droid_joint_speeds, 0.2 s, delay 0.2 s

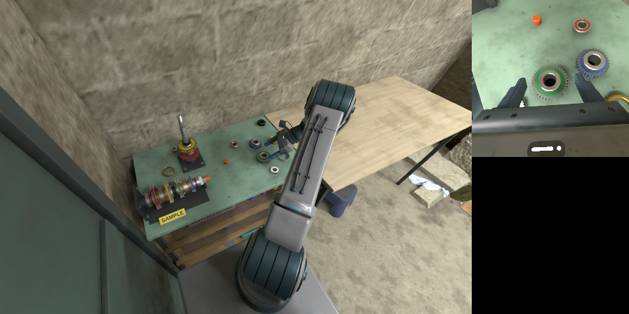R joints 51 56 3 88 43 65 38, 509 -288 57, 31 64 -71, 90 -43 0, 83. Torso joints 519. Camera -6 117 747, 60 -28 -75, -42 -91 0

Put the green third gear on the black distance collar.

[-0.01, 0.13, 0.01, -0.03, 0.03, -0.08, -0.06, 0.24, 0.001]
